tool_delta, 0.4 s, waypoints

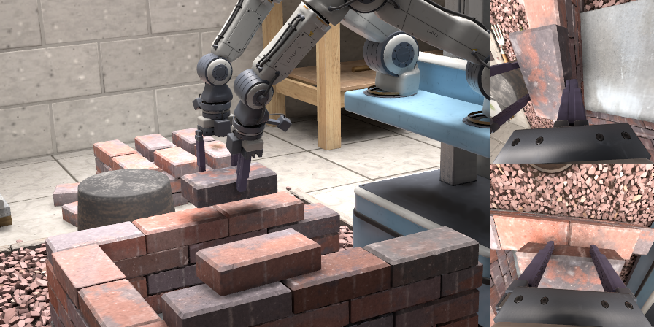R -85 555 1817, -1 100 2, 90 0 44, 70. L -32 551 1709, -14 93 32, 41 35 -84, 0. Camera 891, -1 28 96, 100 4 0

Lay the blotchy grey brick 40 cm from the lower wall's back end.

R531497528500499501501 L497459540505499501501
